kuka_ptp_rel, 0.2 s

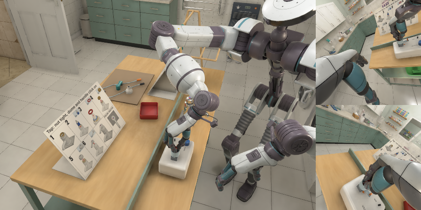R joints 129 31 -109 110 -122 88 -66, 746 -73 164, 3 -1 -100, 85 -53 3, 1, tips 22 47 152, 34 68 154, 9 69 154. L joints 97 57 -61 107 75 -69 13, 752 229 232, 0 0 -100, -83 56 0, 119, tips 22 14 152, 30 -130 154, 6 -130 154. Torso joints 442. Base. Camera 1320 396 985, -55 -56 -62, -72 70 0

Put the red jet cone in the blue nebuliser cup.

R: PTP_REL {A1 0.01, A2 0.12, A3 -0.03, A4 0.10, A5 -0.15, A6 -0.32, A7 -0.40}
R: GRIP(1.7)
R: SET_thumb({thumb_x 0.0, thumb_y -5.0, thumb_z 1.0})
R: SET_index({index_x 0.1, index_y 3.1, index_z 1.0})
R: SET_middle({middle_x 0.2, middle_y 3.8, middle_z 1.1})
